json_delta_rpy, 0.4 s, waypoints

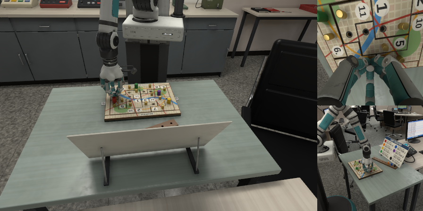R 458 -99 49, 0 0 -100, 65 -76 0, 12, tips 0 -13 147, 13 -4 146, 8 12 147, -9 12 147, -13 -4 146. Base. Camera 1196 141 568, -79 -3 -62, -7 100 4

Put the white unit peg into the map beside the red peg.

{"arm": {"position": {"x": -0.5, "y": -0.4, "z": -7.4}, "rotation": {"roll": 0.0, "pitch": 0.1, "yaw": 0.0}, "grip": 0.00, "thumb": {"thumb_x": 0.0, "thumb_y": 8.0, "thumb_z": -4.0}, "index": {"index_x": -10.1, "index_y": 3.5, "index_z": -6.1}, "middle": {"middle_x": -7.0, "middle_y": -10.0, "middle_z": -6.6}, "ring": {"ring_x": 6.0, "ring_y": -9.5, "ring_z": -6.0}, "little": {"little_x": 10.0, "little_y": 3.5, "little_z": -6.0}}}
